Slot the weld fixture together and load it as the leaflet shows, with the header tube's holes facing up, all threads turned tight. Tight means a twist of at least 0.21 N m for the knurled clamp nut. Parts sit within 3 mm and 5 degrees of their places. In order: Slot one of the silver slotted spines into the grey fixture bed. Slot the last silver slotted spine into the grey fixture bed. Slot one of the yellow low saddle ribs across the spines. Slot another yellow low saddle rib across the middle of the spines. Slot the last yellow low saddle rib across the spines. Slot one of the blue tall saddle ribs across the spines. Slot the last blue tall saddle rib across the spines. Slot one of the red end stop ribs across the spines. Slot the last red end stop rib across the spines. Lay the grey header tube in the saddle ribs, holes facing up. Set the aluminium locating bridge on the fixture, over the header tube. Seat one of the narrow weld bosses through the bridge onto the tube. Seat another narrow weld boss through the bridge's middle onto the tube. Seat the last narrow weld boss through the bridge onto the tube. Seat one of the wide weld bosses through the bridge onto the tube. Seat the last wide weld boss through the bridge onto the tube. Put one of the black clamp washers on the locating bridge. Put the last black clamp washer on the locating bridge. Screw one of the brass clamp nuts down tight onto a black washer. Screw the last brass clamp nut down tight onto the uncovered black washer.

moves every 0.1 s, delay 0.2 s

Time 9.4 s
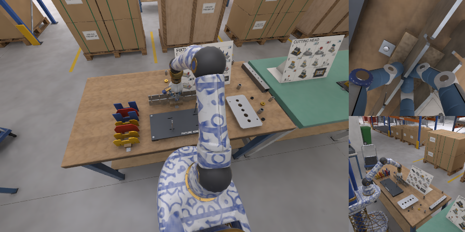C556 R502662398499600500481499598006t500486647i507504648m491505646e525555334

Rt500527482i470482471m531482472
R500494500t500525483m529483473
R500485500i471483473m529483474
R501473499
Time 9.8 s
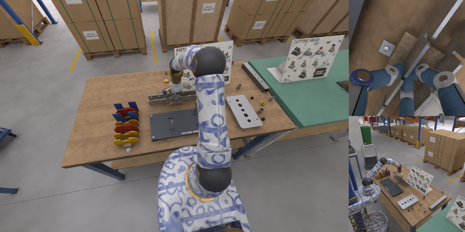C556 R502662398499600500481500598000t500489646i505503645m495503645e525555334

R501459497501500500500
R503453490501500500500e508477477
R506450481502500500500
R509452473503500500500
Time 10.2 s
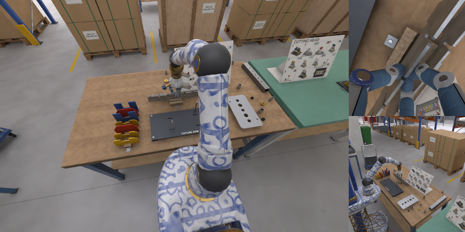C556 R502650397499600501481499598000t500489646i505503645m495503645e526550329

R510454467503500500500
R511457463503500501500
R512461461503500501500
R513467460503501500500
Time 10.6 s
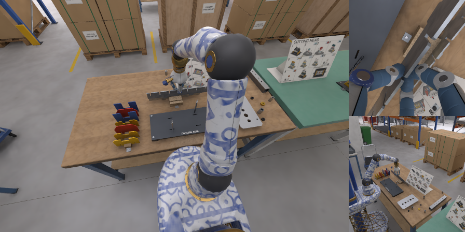C556 R506631386499600506481494598000t500489646i505503645m495503645e530538313

R512474461503501500500
R511486467503500500500
R508499474502500501500
R506514483501500500500
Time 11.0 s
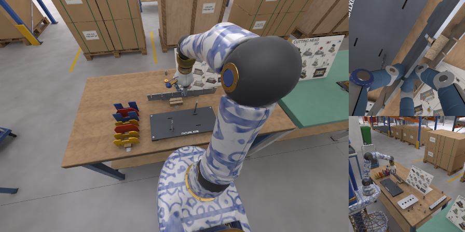C556 R511620370498599512482488598000t500489646i505503645m495503645e532529291

R503527490
R502538495
R501546498
R500547499
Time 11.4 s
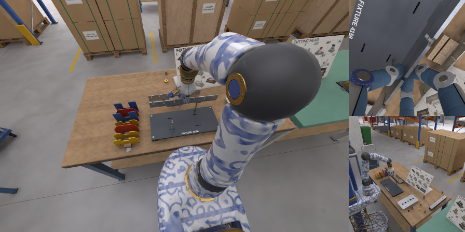C556 R513628364498599514482486597000t500489646i505503645m495503645e532527284

R500544500
R500536500
R500527499
R500516499
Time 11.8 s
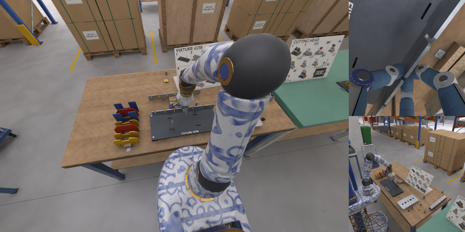C556 R514648363498599513482487597000t500489646i505503645m495503645e532530296

R500507499
hold
hold
hold
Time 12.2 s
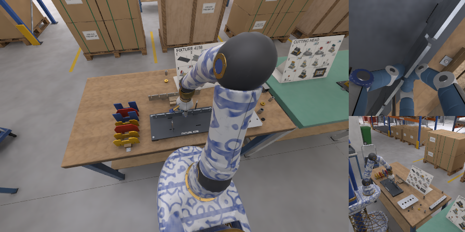C556 R514654363498599514482486597000t500489646i505503645m495503645e531532302

R500498501
R500499503501499501500
R500501504502498501500
R500502503
R500502502
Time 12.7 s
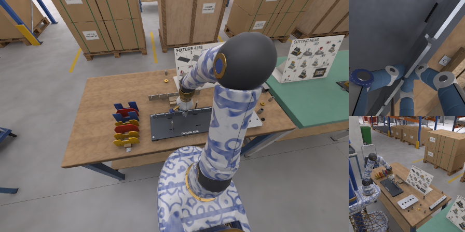C556 R514655364497599514481485597000t500489646i505503645m495503645e531532302

R500502500500499500500
R500503500
R500504499
R500504500
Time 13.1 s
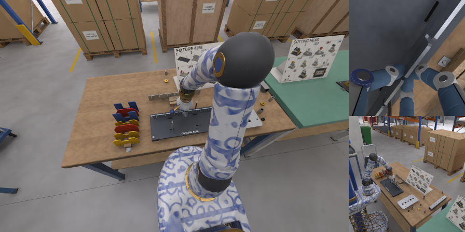C556 R513656365497599515479484597000t500489646i505503645m495503645e531533304

R500498500
R500498500t500524484
hold
hold
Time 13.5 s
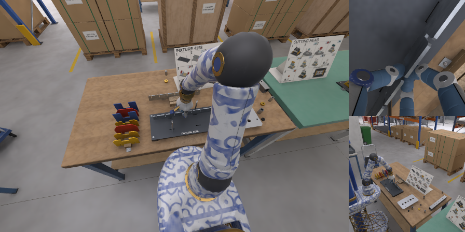C556 R513657365497599515479484597000t500489645i505503645m495503645e531534305

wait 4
R500499499500501500500
R500499498
R500499498
R501499498
